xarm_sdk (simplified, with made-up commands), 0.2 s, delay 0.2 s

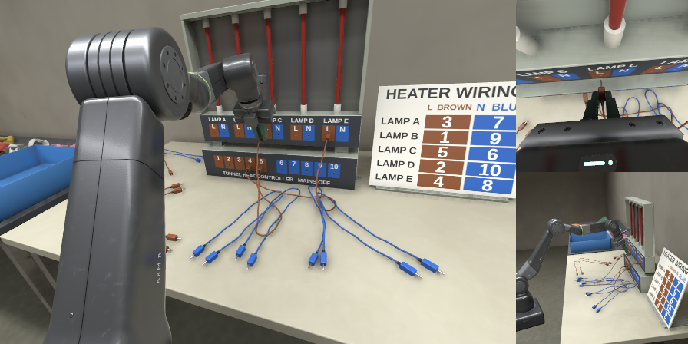R 798 -130 177, 42 -13 -90, -30 -95 0, 12. Base. Camera 45 -176 430, 89 8 -45, 5 -99 -9
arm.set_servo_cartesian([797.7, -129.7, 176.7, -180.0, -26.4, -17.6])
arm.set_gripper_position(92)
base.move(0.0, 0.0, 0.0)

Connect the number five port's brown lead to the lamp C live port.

arm.set_servo_cartesian([815.6, -135.6, 177.2, -180.0, -26.6, -17.6])
arm.set_gripper_position(0)
base.move(0.1, 0.0, 0.0)
